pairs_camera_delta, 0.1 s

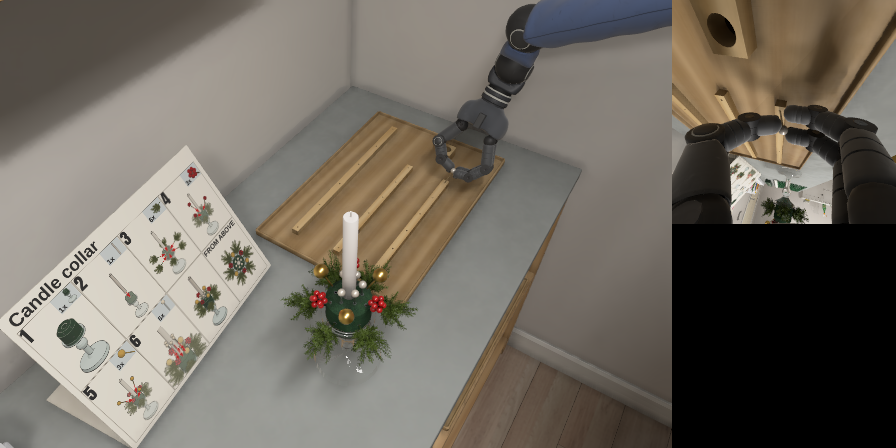R 267 -116 1277, -40 82 41, 81 53 -26, 3, tips 0 -15 158, 15 9 159, -15 13 160. Base. Camera 898, 0 -68 -73

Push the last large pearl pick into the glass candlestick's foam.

position x=+2 y=-6 z=-7 rotation rx=-0.1 ry=+0.0 rz=+0.0 grip=-3 thumb thumb_x=+0 thumb_y=+2 thumb_z=-1 index index_x=+0 index_y=+0 index_z=+0 middle middle_x=+0 middle_y=-2 middle_z=-1 | base forward=+0 left=+0 turn_left=+0.0
